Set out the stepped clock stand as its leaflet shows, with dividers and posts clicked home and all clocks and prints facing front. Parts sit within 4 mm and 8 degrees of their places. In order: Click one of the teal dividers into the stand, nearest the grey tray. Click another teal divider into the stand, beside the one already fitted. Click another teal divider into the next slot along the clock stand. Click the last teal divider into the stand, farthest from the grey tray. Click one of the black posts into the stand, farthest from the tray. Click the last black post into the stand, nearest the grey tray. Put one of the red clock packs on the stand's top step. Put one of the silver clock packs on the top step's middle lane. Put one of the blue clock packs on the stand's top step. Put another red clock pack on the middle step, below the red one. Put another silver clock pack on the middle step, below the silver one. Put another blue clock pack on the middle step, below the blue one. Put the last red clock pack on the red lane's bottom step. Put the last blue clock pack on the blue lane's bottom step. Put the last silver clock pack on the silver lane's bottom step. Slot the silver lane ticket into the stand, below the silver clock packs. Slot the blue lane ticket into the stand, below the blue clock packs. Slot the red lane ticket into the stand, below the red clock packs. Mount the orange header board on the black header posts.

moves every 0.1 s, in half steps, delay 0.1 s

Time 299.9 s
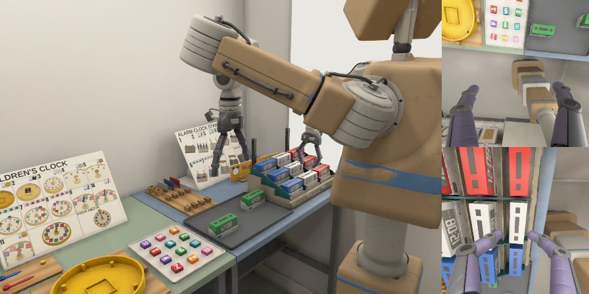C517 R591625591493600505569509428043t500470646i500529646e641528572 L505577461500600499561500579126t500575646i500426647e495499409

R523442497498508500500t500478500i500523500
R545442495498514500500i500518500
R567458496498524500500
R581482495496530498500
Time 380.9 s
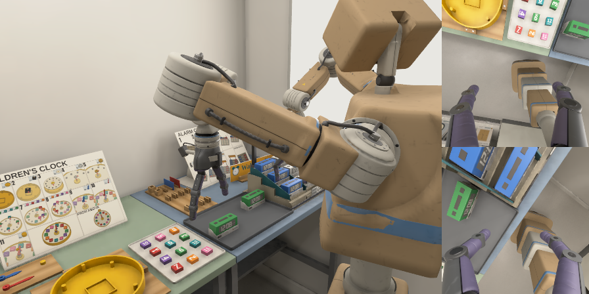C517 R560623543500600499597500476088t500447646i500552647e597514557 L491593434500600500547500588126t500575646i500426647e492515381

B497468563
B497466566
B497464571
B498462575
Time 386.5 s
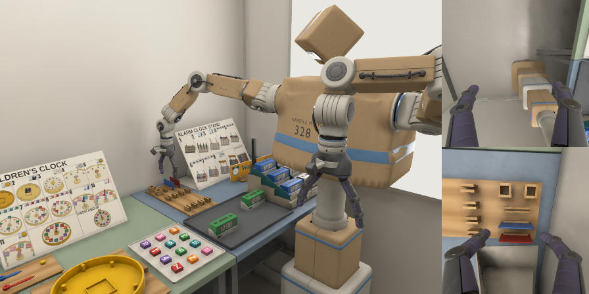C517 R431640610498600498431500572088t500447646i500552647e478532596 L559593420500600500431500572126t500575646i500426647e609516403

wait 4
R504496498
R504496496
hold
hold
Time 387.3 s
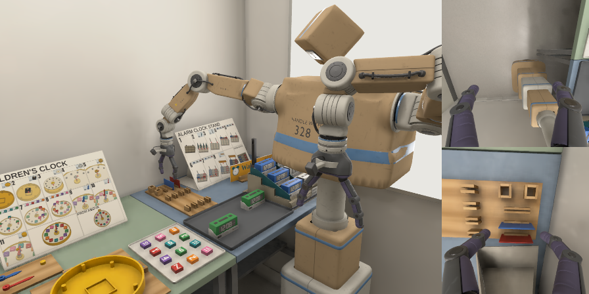C517 R431640609497600498431500572088t500447646i500552647e478532596 L559593420501600500431500572126t500575646i500426647e609516403

hold
R504510504
R502524504
R502526502
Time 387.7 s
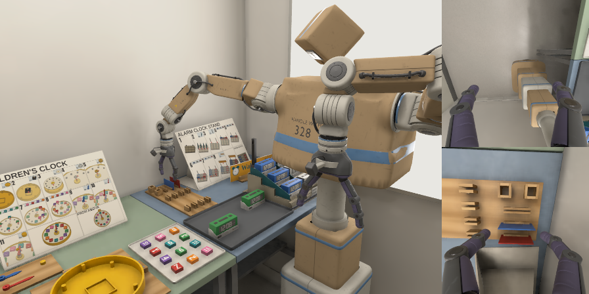C517 R431643610498600498431500572088t500447646i500552647e478535596 L559593420500600500431500572126t500575646i500426647e609516403

R502522502
R502518500500498502500
R504514500
R506506500
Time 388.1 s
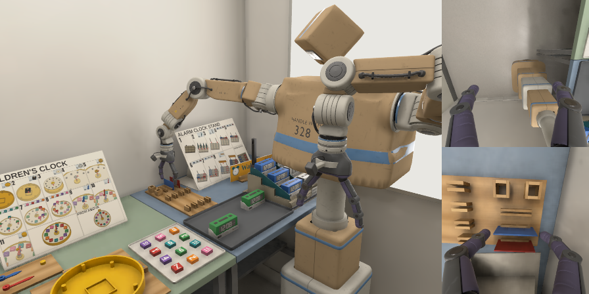C517 R431648610497600498430500571088t500447646i500552647e477540596 L559593420500600500431500572126t500575646i500426647e609516403

hold
R504496500
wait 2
Rt500506500i500495500
hold
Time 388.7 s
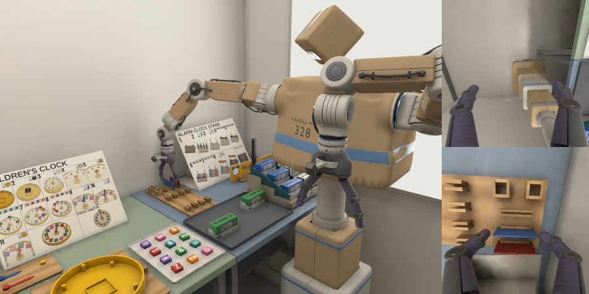C517 R431649610497600498430500571088t500447646i500552647e477540596 L559593420501600500431500572126t500575646i500426647e609516403

hold
Ri500495500
Ri500495500
Ri500499500
Ri500496500
Rt500504500i500491500
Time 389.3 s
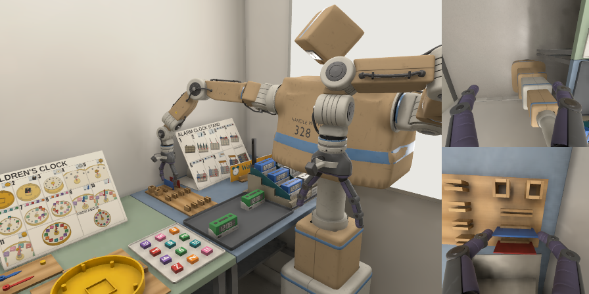C517 R431649610497600498430500571077t500452646i500546647e477540596 L559593420501600500431500572126t500575646i500426647e609516403

Rt500506500i500488500
hold
Rt500509499i500488499
Rt500510499
hold
R504494500t500509500i500488499
R504482500
R504468500
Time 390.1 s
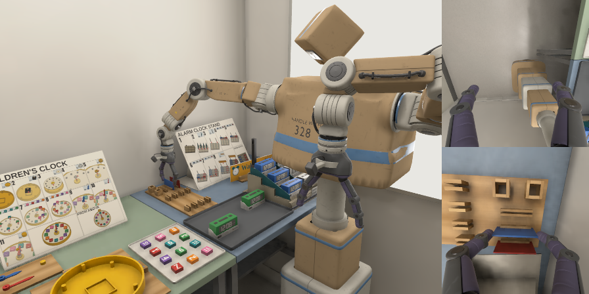C517 R431649610497600498430500572075t500453646i500545647e477540596 L559593420501600500431500572126t500575646i500426647e609516403

R504452496
R504442488500502500500e501454486
R517440461500506500500e501436470
R532446435500508500500
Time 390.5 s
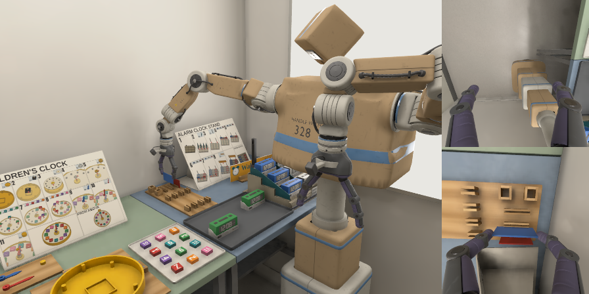C517 R432637606496600498431499573075t500453646i500545647e478528594 L559593420501600500431500572126t500575646i500426647e609515403

R543456418500512500500
R551466410500512498500
R551474408500512498500
R549478408500512498500
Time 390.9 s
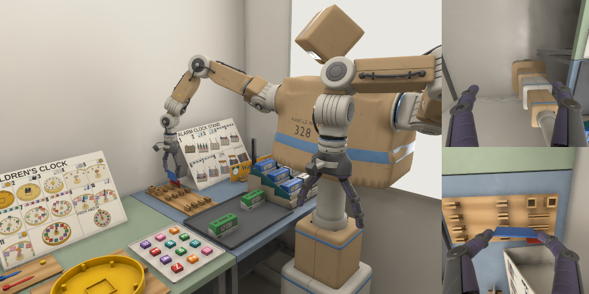C517 R441630588496600498438499579075t500453646i500545647e481514587 L559593420501600500431500572126t500575646i500426647e608515403

R551478408500514498500
R551480408500516498500
R553484406498518498500e501488482
R553488406500518496500e496502494
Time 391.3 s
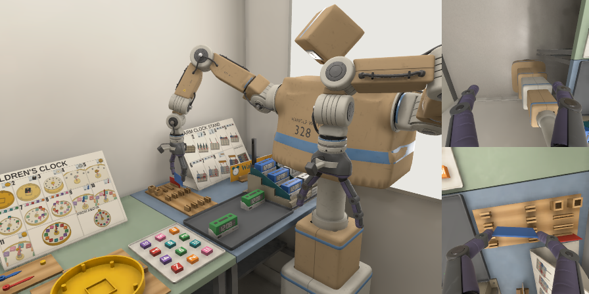C517 R452627567496600499448499585075t500453646i500545647e482508581 L559593420501600500431500572126t500575646i500426647e608515403

R553490406500518496500e492510490
R553490406500516498500e487512476
R551490408500516498500e483516469
R553490406500518498500e481518461
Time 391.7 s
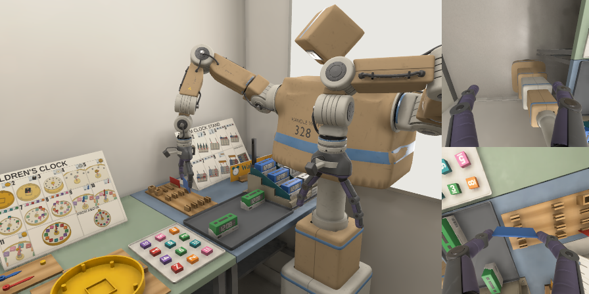C517 R461625549498600500458499591075t500453646i500545647e481509579 L559593420501600500431500572126t500575646i500426647e608515403

R551490408500518498500e480518451
R551488408500516498500e480522445
R545490418500514498500e486518446
R539492431498512498500e490516450
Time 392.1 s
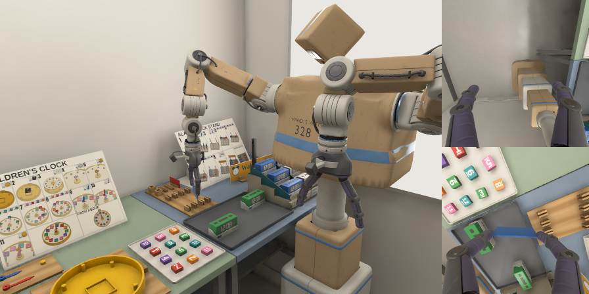C517 R472624528499600501471499596075t500453646i500545647e477514566 L559593420501600500431500572126t500575646i500426647e608515403

R534492445498510498500e493514460
R525494463498508498500e497510468
R513496481e501504478
R506496494e500502492
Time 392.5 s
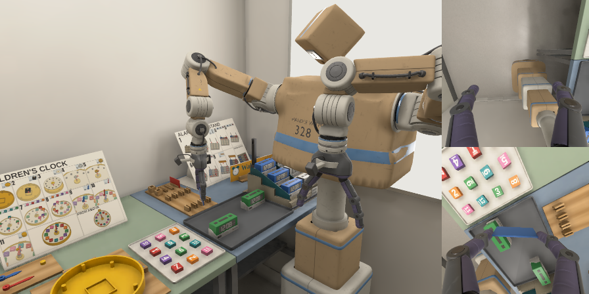C517 R477623519500600500477500597075t500453646i500545647e476515559 L559593420501600500431500572126t500575646i500426647e608515403

Re500502496
hold
hold
B500502496
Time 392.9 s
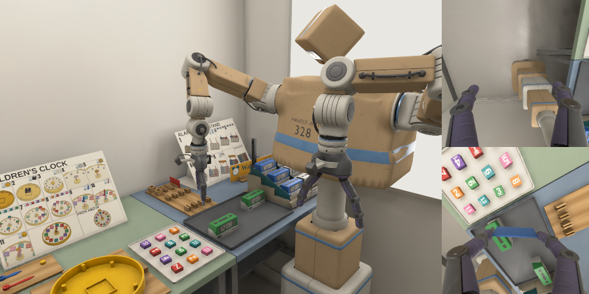C517 R477623519500600500477500597075t500453646i500545647e476515559 L559593420500600500431500572126t500575646i500426647e608515403

B500506488
B501511479
B502515471
B502519462
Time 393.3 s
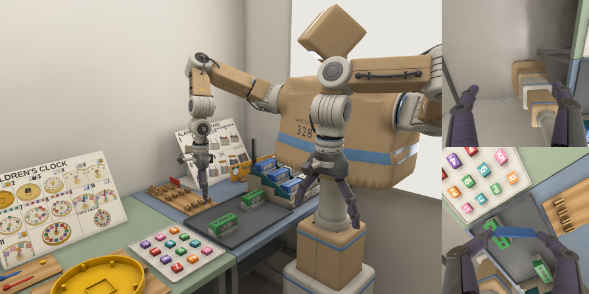C517 R480623522500600500482500598075t500453646i500545647e481515563 L556593419500600500435500576126t500575646i500426647e604515399

B502523454
B503527446
B503531440
B504534434
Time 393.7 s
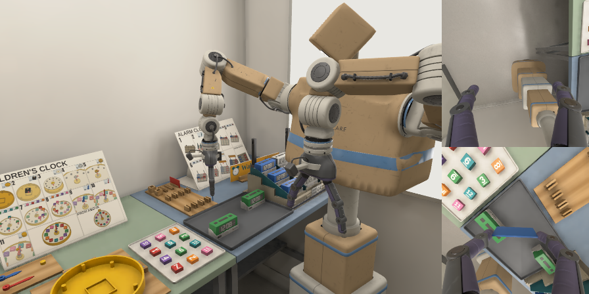C517 R488623530500600500496500600075t500453646i500545647e492515569 L549593417501600500446500584126t500575646i500426647e596515392

B504535430
B505538424
B505540421
B505541420
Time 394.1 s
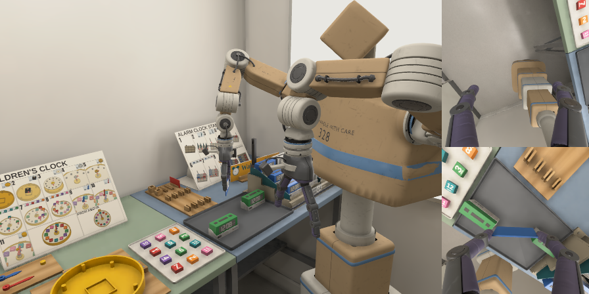C517 R502623539500600500517500599075t500453646i500545647e514515576 L538593416501600500465500594126t500575646i500426647e579515382

B505542418
B506542418
B506541419
B505541420
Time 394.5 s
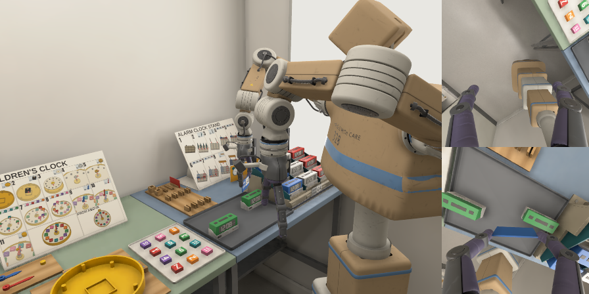C517 R523623546500600500544500590075t500453646i500545647e548515578 L523593418500600500493500600126t500575646i500426647e550515373

B505539423
B505537426
B504535430
B504533436
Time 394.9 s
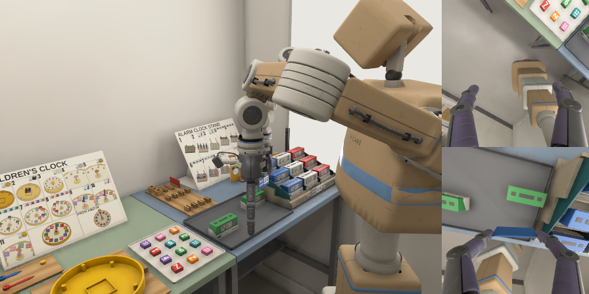C517 R541623547500600500563500578075t500453646i500545647e572515573 L512593422500600500515500599126t500575646i500426647e529515373

B503530442
B502526450
B502522457
B502518465
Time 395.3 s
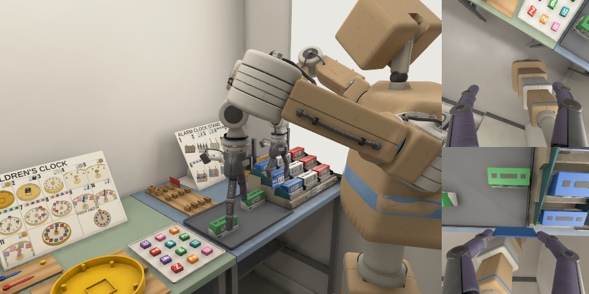C517 R553623545500600500574500567075t500453646i500545647e588515567 L505593427500600500530500595126t500575646i500426647e514515375

B502514473
B501509482
B500504491
hold
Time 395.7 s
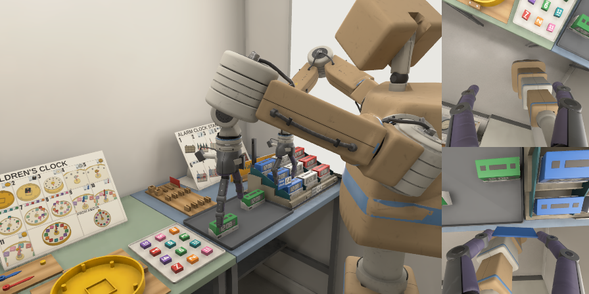C517 R557623545500600500578500563075t500453646i500545647e594515564 L503593429500600500536500593126t500575646i500426647e509515377

hold
hold
hold
R504498500
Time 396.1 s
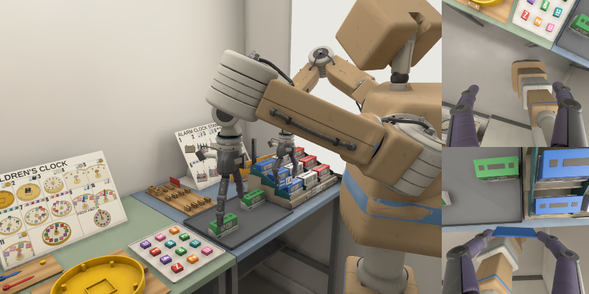C517 R558623545500600500578500563075t500453646i500545647e594515564 L503593429500600500536500593126t500575646i500426647e509515377

R518502508504498500500
R537506520509496499500
R555510534514494497500
R568514544517492496500
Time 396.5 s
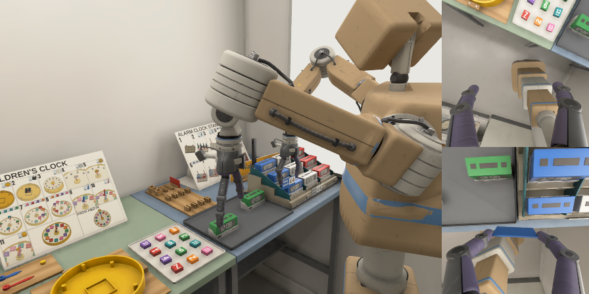C517 R563624548500600504577497564075t500453646i500545647e596515565 L503593429500600500536500593126t500575646i500426647e509515377

R573520544519490497500
R568526540519490497500
R544538525
R520548509
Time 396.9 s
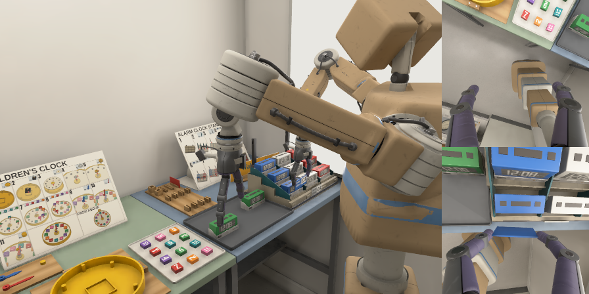C517 R577630558502599516572487568075t500453646i500545647e602518568 L503593429500600500536500593126t500575646i500426647e509515377

R506544501
R503532499
R502516496
R502502496
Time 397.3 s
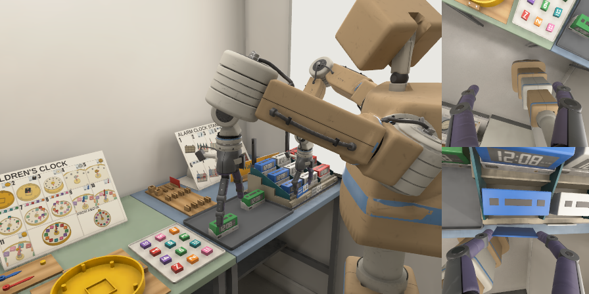C517 R578639559503599517572487568075t500453646i500545647e599525570 L503593429500600499536500593126t500575646i500426647e509515377

hold
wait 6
R503496497
hold
hold
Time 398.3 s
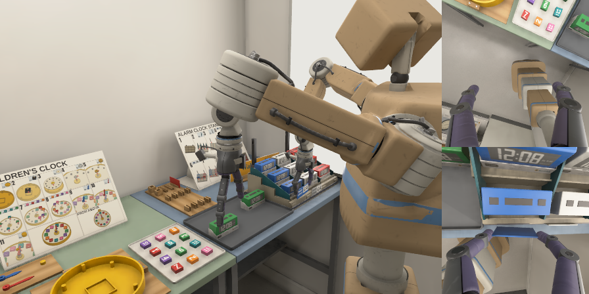C517 R579639559502599517572487568075t500453646i500545647e599525570 L503593429500600500536500593126t500575646i500426647e509515377

hold
R501500498
R503506499502500501500
R503508499
R503508499502498501500
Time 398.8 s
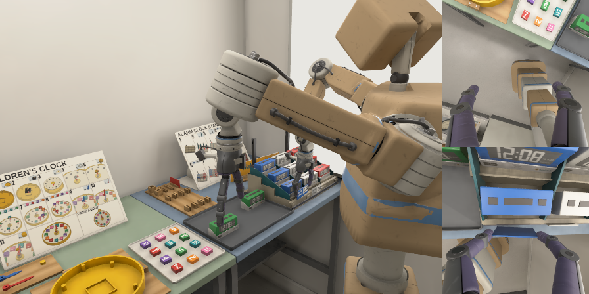C517 R579641559502598517572487568075t500453646i500545647e598527570 L503593429500600500536500593126t500575646i500426647e509515377

R501508498
R503508497501498503500
R503508497
R501506498502500501500
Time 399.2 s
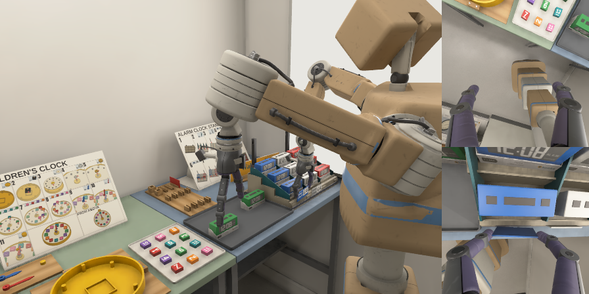C517 R579643559501598518571487569075t500453646i500545647e597529571 L503593429500600500536500593126t500575646i500426647e509515377

R496506498502500501500
R494502498
R494500499
R497500501498500504500
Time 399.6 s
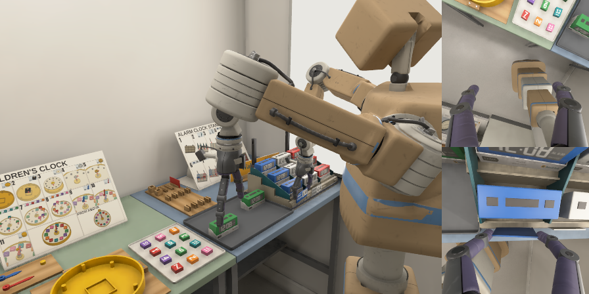C517 R578645560500598519571487569075t500453646i500545647e596530570 L503593429500600500536500593126t500575646i500426647e509515377

R502500501494500508500
R506502502492498509500
R507502503489498511500
R506502501492500509500
